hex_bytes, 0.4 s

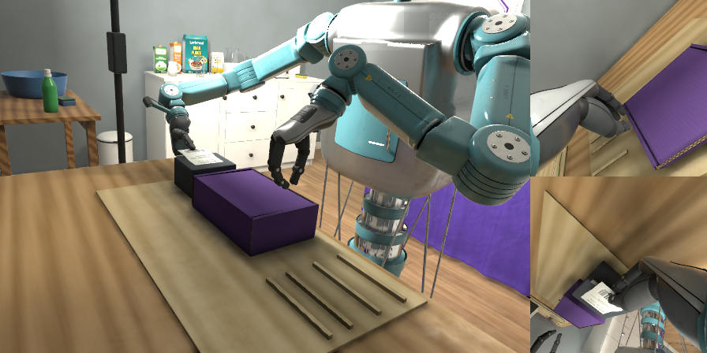R -172 299 993, 56 0 -83, 0 100 0, 0, tips 15 39 124, 23 49 125, 7 49 125. L 60 240 665, 0 100 0, 82 0 58, 12, tips 15 -33 125, 21 -60 125, 4 -60 125. Base. Camera 383, 3 34 94, 100 -8 0

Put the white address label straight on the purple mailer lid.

80762480C800800800FFF800800800800800800800800800800800800800800800DFE800800800800800800800800800800800800
